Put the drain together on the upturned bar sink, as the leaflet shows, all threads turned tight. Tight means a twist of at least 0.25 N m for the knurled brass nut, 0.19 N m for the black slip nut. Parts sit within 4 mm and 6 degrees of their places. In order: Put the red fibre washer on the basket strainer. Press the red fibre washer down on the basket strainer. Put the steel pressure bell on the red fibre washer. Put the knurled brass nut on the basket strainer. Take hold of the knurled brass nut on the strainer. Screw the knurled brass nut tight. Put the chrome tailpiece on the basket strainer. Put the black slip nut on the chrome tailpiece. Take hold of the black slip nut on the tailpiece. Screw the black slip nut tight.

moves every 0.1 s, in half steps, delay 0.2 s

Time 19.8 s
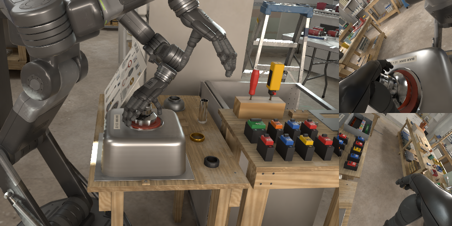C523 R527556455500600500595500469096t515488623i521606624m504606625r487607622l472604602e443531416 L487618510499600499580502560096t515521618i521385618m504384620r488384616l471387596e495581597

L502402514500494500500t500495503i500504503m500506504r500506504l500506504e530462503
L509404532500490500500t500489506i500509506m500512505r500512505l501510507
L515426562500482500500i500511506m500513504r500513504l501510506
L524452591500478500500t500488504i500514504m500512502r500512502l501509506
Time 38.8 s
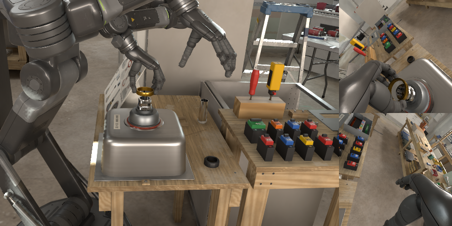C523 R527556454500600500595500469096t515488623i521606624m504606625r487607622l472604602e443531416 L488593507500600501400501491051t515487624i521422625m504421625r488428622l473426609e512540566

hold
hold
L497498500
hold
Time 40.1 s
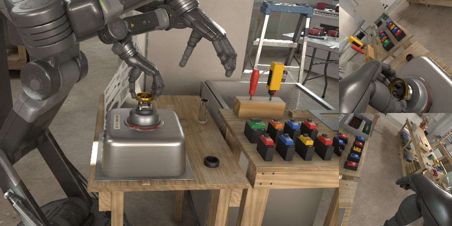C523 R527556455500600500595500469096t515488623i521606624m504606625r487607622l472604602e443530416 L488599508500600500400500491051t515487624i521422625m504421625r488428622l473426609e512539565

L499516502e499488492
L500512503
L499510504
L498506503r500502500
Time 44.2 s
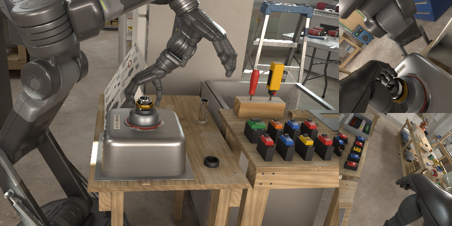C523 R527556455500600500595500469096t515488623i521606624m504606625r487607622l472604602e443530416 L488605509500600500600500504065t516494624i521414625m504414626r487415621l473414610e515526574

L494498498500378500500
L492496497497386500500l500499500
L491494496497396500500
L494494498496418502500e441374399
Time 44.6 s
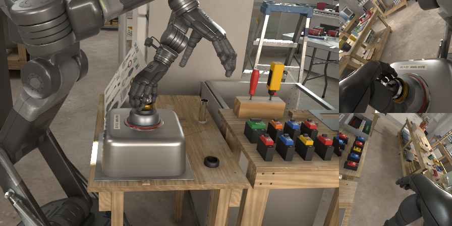C523 R527556455499600500595501469096t515488623i521606624m504606625r487607622l472604602e443530416 L487605509500600501564500577064t515493624i521414625m504414626r487414621l473412609e517515588

L501496498498444499500e459436438
L504500501500462500500
L502498504500470500500e493492487
L502498504500470500500e494494488
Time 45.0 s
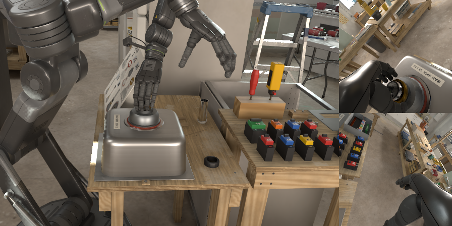C523 R527556454500600500595500469096t515488623i521606624m504606625r487607622l472604602e443531416 L487604508500600499520501598063t515493624i521414625m504414626r487414621l473412609e508492573

L499500502500472500500
L496498499500472500500
L496496499500472500500e492496484
L498498499500468500500e495500486
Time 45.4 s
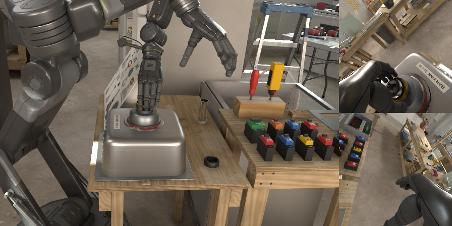C523 R527556455499600500595501469096t515488623i521606624m504606625r487607622l472604602e443531416 L487605508500600499501501600063t515493624i521414625m504414626r487414621l473412609e507491571

L500498497500440500500e503516487
L501498498500404500500e515546487
L502498501500380500500e532588494
L502500504500374500500e539628495
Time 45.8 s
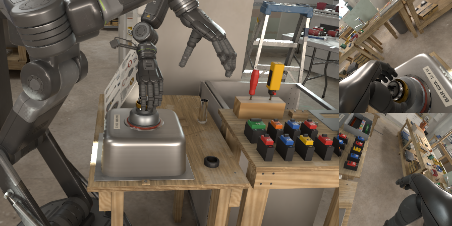C523 R527556455500600500595500469096t515488623i521606624m504606625r487607622l472604602e443531416 L487604507500600499470501595064t515493624i521414625m504414626r487414621l473412609e506491568

L502500504502372501500e535664494
L503500502502376501500t500497500i500502500m500503499r500502500l500503500e515668481
L502500504502390501500t500494500i500505500m500505499r500505500l500506500
L500500503501414498500i500505500m500505500r500505500
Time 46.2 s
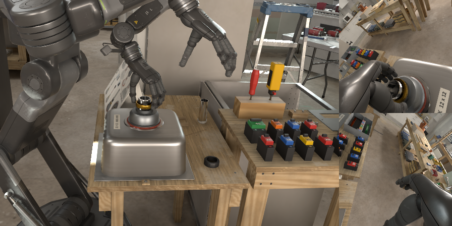C523 R527556455500600500595500469096t515488623i521606624m504606625r487607622l472604602e443530416 L488604507500600500409500542063t515493624i521414625m504414626r487414621l473412609e512512567

L500496500500470497500t500495500i500505500m500505500r500505500l500505500
L497498500498530499500t500501500i500505500m500505500r500505500l500504500
L498498503500582500500t500499500i500501500m501501500r500505500l500504500
L495500504499610502500t500492500i500502500m501501500e530484593
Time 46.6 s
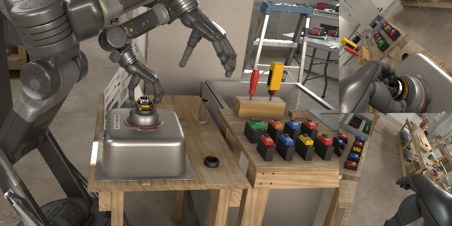C523 R527556454500600500595500469096t515488623i521606624m504606625r487607622l472604602e443530416 L488604507500600501400500501053t515488624i521420625m503419625r487420621l473419609e511530562

L495500504500622500500t501486499i500505500m501502500e530500619
L496498505497626500500t500485498i500506499m500504499
L496498505498626499500t500485498i500508499m500506499r500501500l500501500e512446597
L498498503497624500500i500509499m500507499r500502500l500502500
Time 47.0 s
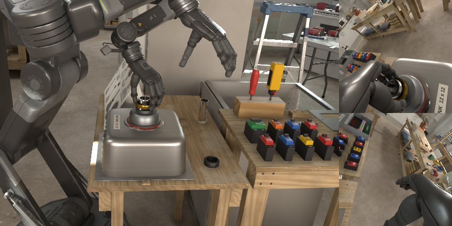C523 R527556455500600500595500469096t515488623i521606624m504606625r487607622l472604602e443531416 L487605508500600501425499566052t516486624i521420626m504419626r487424621l472422609e516526577

L498498503497616500500e489398514
L498498503497606500500
L498498503497596500500
L499498502499588502500
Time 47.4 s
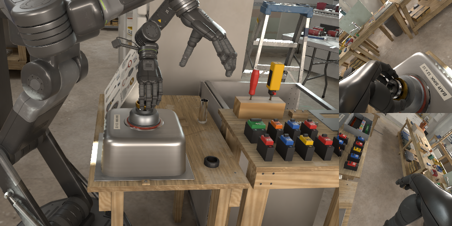C523 R527556455500600500595500469096t515488623i521606624m504606625r487607622l472604602e443531416 L487605509500600500495500600051t515486624i521421625m504420625r487426621l472424609e517513590

L500496500499584502500e456430406
L499496502499582502500e471470433
L498498503500596500500e490508454
L498498503500612500500e502536461
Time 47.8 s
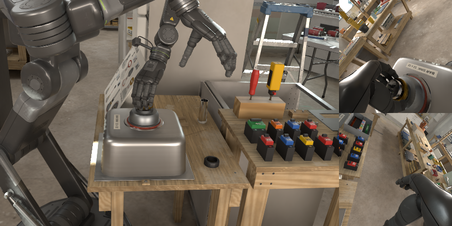C523 R527556455500600500595500469096t515488623i521606624m504606625r487607622l472604602e443531416 L487605509500600499551501586051t516487624i522422625m504421626r487426621l472424609e509494574

L499498504500624500500e511560469
L500498503500628500500t498484498i499506499m501504499e516582469
L500498503500626500500e514594468
L500498500500626500500e508602466
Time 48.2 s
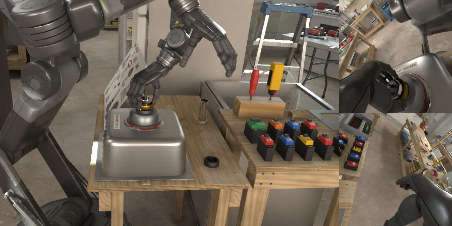C523 R527556455500600500595500469096t515488623i521606624m504606625r487607622l472604602e443531416 L488605509500600499596501529051t516487624i522422625m504421626r487426621l472424609e509499567

L500498500500624500500e499598459
L500498500500624500500t500488499i500505500m500504499e490594457
L498498499500608500500t500496500i500502500m500501500e487578465
L498498499500586500500t500501500i500499500m500499500r500499500l500499500e488566476
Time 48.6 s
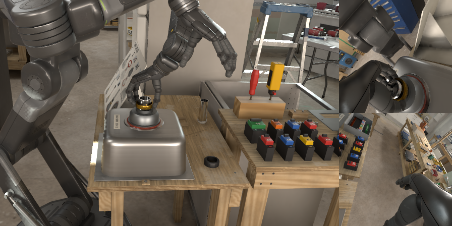C523 R527556455500600500595500469096t515488623i521606624m504606625r487607622l472604602e443530416 L489605510499600499586501449051t515487624i521422625m504420626r487426621l472424609e511516561

L497498500498550499500t500501500r500498500l500498500
Lt499501500i500498500m500498500r500497500l500497500
Lt499502500i500497500m500497500r500497500l500497500
Lt499504500i500494500m500495500r500493500l500493500
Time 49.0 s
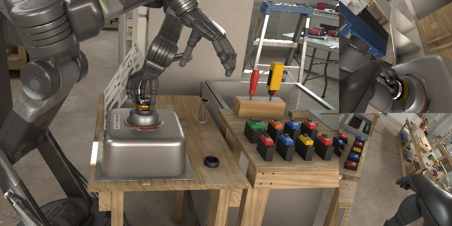C523 R527556455500600500595500469096t515488623i521606624m504606625r487607622l472604602e443530416 L489605509499600500551500414055t516490624i521420626m504419626r487425621l472423609e509528556

Lr500490500l501493500
Lt500502500r500492500
L499498502500484500500e504520508
L498498503500458500500t500499500l500499500e513544533
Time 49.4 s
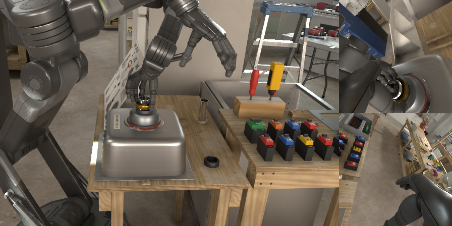C523 R527556455500600500595500469096t515488623i521606624m504606625r487607622l472604602e443530416 L489605509499600500551500414064t515493624i521415626m504414626r487416622l473415609e509528555

L498498506500426500500l500499500
L498498506500398500500l499499500e526546581
L496498505499380502500l499498500
L495500504499374502500
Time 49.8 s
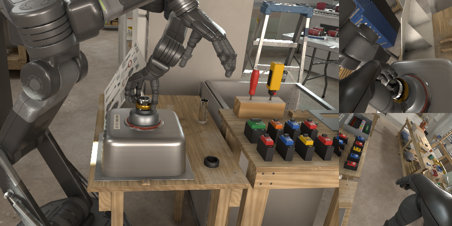C523 R527556455500600500595500469096t515488623i521606624m504606625r487607622l472604602e443531416 L488605509500600500575500434063t515493624i521414626m504414626r487414621l473413609e511534561

L495498504500374500500
L494498501500376500500
L494498501500376500500
L494498498499376502500e509456587
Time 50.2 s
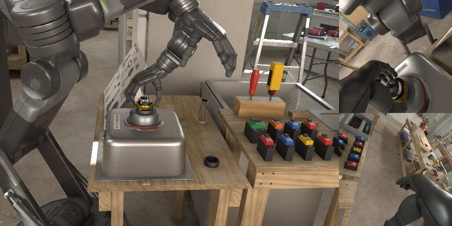C523 R527556455500600500595500469096t515488623i521606624m504606625r487607622l472604602e443530416 L488605509500600500599500511063t515492624i521414626m504414626r487414621l472411609e515538580

L494496498497396500500e507430553
L496496499497432500500e504434521
L496496502499466502500e502450504
L499498502500480500500
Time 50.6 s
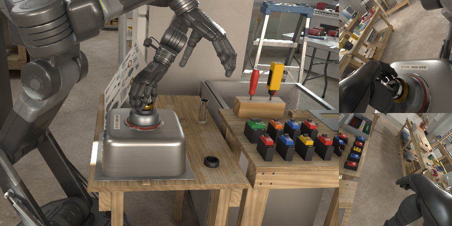C523 R527556455500600500595500469096t515488623i521606624m504606625r487607622l472604602e443531416 L487605509500600500565500576063t515492624i521414626m504414626r487414621l472411609e517531596

L499498502500484500500
L499498502500484500500e497466488
L498498503500484500500
L496498502500484500500e498454483
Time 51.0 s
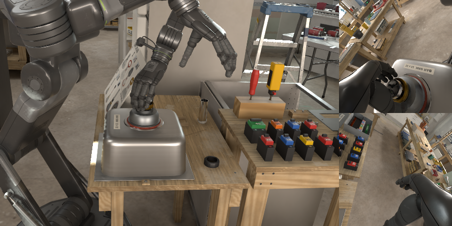C523 R527556455500600500595501469096t515488623i521606624m504606625r487607622l472604602e443531416 L487605509500600500553501585063t515492624i521414626m504414626r487414621l472411609e517523596

L497500500498484499500
L497498500500484500500e493448472
L488500499500486503500e484428445
L487498497500486503500e466396409
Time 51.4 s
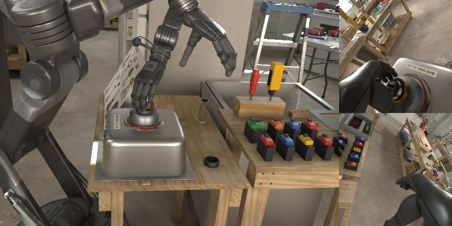C523 R527556455500600500595500469096t515488623i521606624m504606625r487607622l472604602e443530416 L487605509500600499544501590063t515492624i521414626m504414626r487414621l472411609e517515593

L498498503500482500500
L508494503500480497500e455416420
L506498502500482497500e476462462
L502498501498480499500e493490490
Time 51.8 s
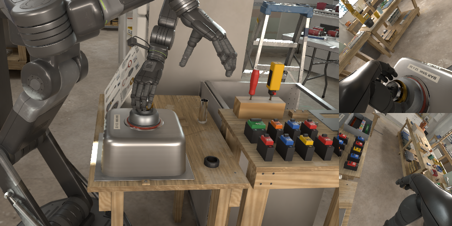C523 R527556455500600500595500469096t515488623i521606624m504606625r487607622l472604602e443530416 L486605508499600499534501594063t515492624i521414626m504414626r487414621l472411609e511497578

L502500504500478500500e498500496
L500498503500474500500e496496495
L497498500501474498500e494494488
L497498500501472498500
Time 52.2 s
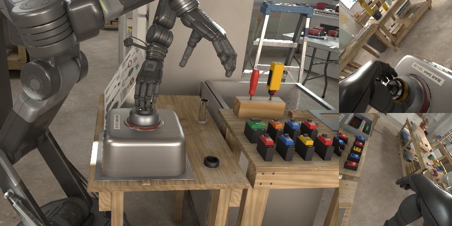C523 R527556455499600500595501469096t515488623i521606624m504606625r487607622l472604602e443531416 L487605508500600499520501598063t515492624i521414626m504414626r487414621l472411609e508492573

L497498500500472500500
L499498502500472500500e494496488
L499498502500474500500
L499498502500474500500
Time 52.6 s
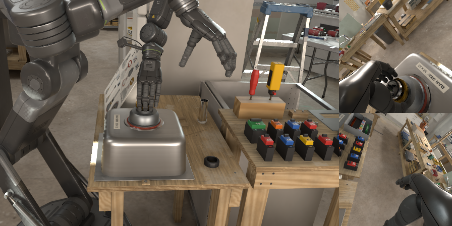C523 R527556455500600500595500469096t515488623i521606624m504606625r487607622l472604602e443530416 L487605508500600499502501600063t515492624i521414626m504414626r487414621l472411609e507491570

L499498502499460502500e495502484
L500498497499426502500e505524484
L500498497500394500500e521560489
L500500500503378500500e536602495
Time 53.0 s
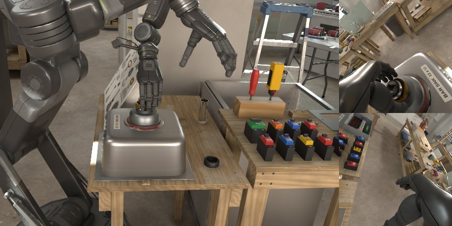C523 R527556455500600500595500469096t515488623i521606624m504606625r487607622l472604602e443530416 L487605508500600499479501598063t515492624i521414626m504414626r487414621l472411609e506490568

L502500504503374500500e540642498
L504500505502372501500e529664489
L504500505502380501500t500496500i500504500m500505500r500505500l500505500
L502498504500396500500t500490500i500505500e491596463
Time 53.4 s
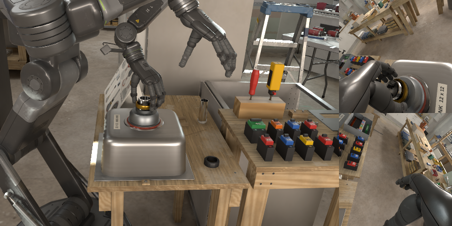C523 R527556455500600500595500469096t515488623i521606624m504606625r487607622l472604602e443531416 L488605507500600500416500554063t515493624i521414626m504414626r487414621l472411609e511507567

L500498500500436497500t500495500m500505500r500505500l500505500e489564474
L497498500500494497500t500501500i500505500m500506500r500505500l500505500e501538506
L499500502500552500500t501500500i500501500m500501500r500506500l500505500
L498500503499596502500t501493499i500503499m500502499e522448560
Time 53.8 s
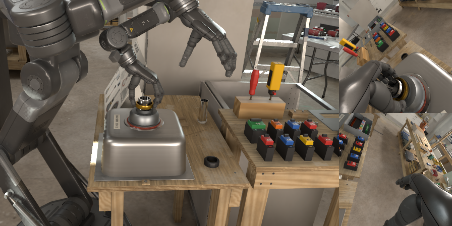C523 R527556455500600500595500469096t515488623i521606624m504606625r487607622l472604602e443530416 L488605508500600500400500498055t514488625i521419626m504418626r487419621l472417609e511528562

L496498502497616500500t501487499i500505500m500503499e521426571
L495498504498624499500t500486499i500507500m500505499
L495496504498626499500e512436587
L496498505498628499500t499485498i499509499m501507499r500502500l500503500e504432576
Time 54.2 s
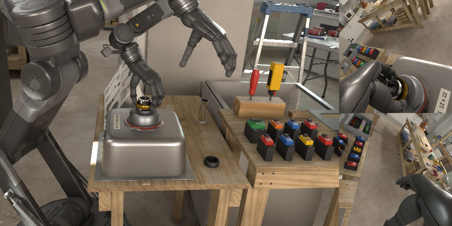C523 R527556455500600500595500469096t515488623i521606624m504606625r487607622l472604602e443531416 L488605508500600500418500557052t516486624i521420625m504419625r487424621l472421609e515522571

L498498506497628500500
L499496504499622502500r500502500e480412500
L500498503499622502500t499486498
L500496503497624500500
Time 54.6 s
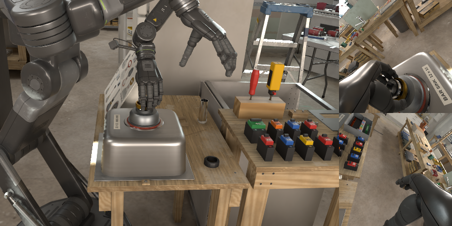C523 R527556455500600500595500469096t515488623i521606624m504606625r487607622l472604602e443530416 L487605508500600500486500599051t516486624i521421626m504420626r487426621l472424609e516509584

L500496503497626500500e468460423
L500496503497628500500e485502438
L502496504500628500500t498483498i500506499m500504499e503542457
L500498503500626500500e513570470
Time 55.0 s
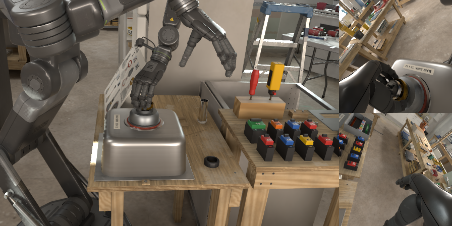C523 R527556455500600500595500469096t515488623i521606624m504606625r487607622l472604602e443531416 L487605509500600498563501578051t516488624i521423626m504421625r487426621l472424609e509495574

L502498501501626498500e515588471
L502498501501626498500e510596467
L503498500501628498500e502600461
Re502500501 L501498498500624500500e492596454
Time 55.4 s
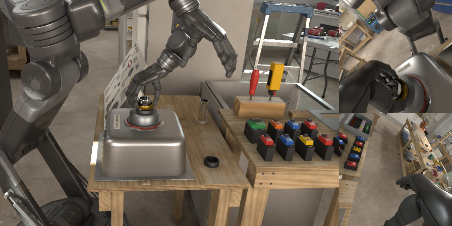C523 R527556455499600500595501469096t515488623i521606624m504606625r487607622l472604602e443531416 L488605510499600499600501504050t516487625i521423625m504421625r487426621l472424609e511505567

L500498497500620500500t498489499i500504500m500503500e486590456
L500498497500604500500t500498500i500501500m500501500e482572461
L497498498498578499500t500501500i500499500m500499500r500499500l500499500e487560475
L497498498498544499500t500502500i500499500r500498500l500498500
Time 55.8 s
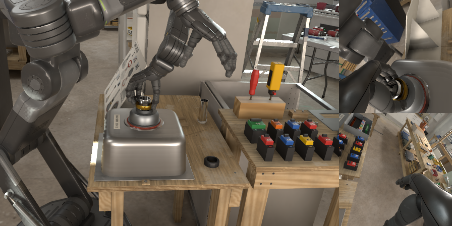C523 R527556455500600500595500469096t515488623i521606624m504606625r487607622l472604602e443531416 L489605510499600500572501430051t516487625i521422626m504421626r487426621l472424609e511523559

Lt499502500i500498500m500498500r500497500l500497500
Lt499502500i500498500m500497500r500497500l500497500
L499498502t499505500i500494500m500494500r500492500l500493500
Lt499503500r500490500l501493500
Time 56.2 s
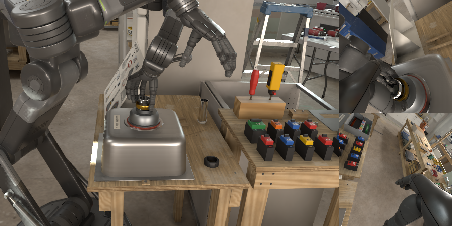C523 R527556455500600500595500469096t515488623i521606624m504606625r487607622l472604602e443531416 L489605509499600499550500414056t516490625i521420626m504419626r487424622l472422609e509531556

hold
Lt500499500
Ll500499500e498486493
Ll500498500e494466485
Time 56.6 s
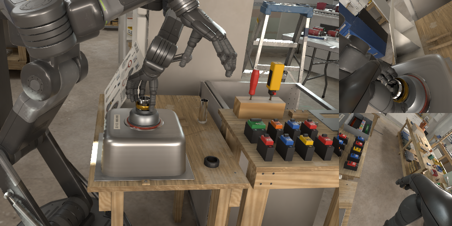C523 R527556455500600500595500469096t515488623i521606624m504606625r487607622l472604602e443531416 L489605509499600500551500414064t515493625i521415626m504414626r487414622l473414609e509531556

Le490450480
Ll500498500e487448475
L498498503500482500500
L498496503500456500500e515518529
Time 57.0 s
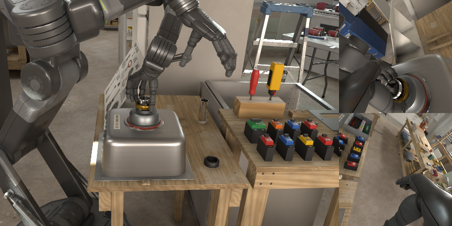C523 R527556455500600500595500469096t515488623i521606624m504606625r487607622l472604602e443531416 L489605509499600499551500414063t515492625i521415626m504414626r487414621l473412609e508525554

L499498504500422500500e533560568
L498500506500396500500e539562590
L497502508500382500500
L494498505499374502500
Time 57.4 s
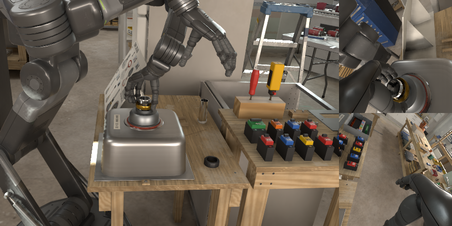C523 R527556455500600500595500469096t515488623i521606624m504606625r487607622l472604602e443530416 L488605509500600500577500436063t515492625i521415626m504414626r487414621l472411609e510526558

L493494502499374502500
L494496501500372500500
L496498499500378500500
L496498499500382500500
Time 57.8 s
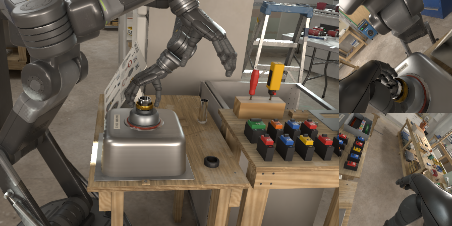C523 R527556455500600500595500469096t515488623i521606624m504606625r487607622l472604602e443531416 L488605509500600499599500513063t515492625i521415626m504414626r487414621l472411609e516530578

L496496499497402500500
L496496499497436500500
L497496500499466502500
L497498500500482500500e497468490
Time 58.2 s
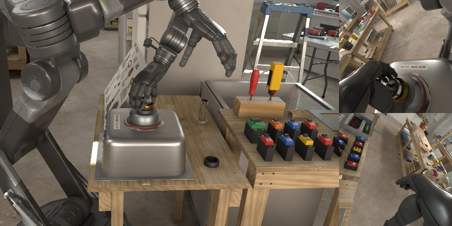C523 R527556455500600500595500469096t515488623i521606624m504606625r487607622l472604602e443531416 L487605509500600500566500575063t515492625i521415626m504414626r487414621l472411609e517522592

L499498502500484500500
L499498502500484500500e495462481
L498500503500484500500
L496498502500486500500
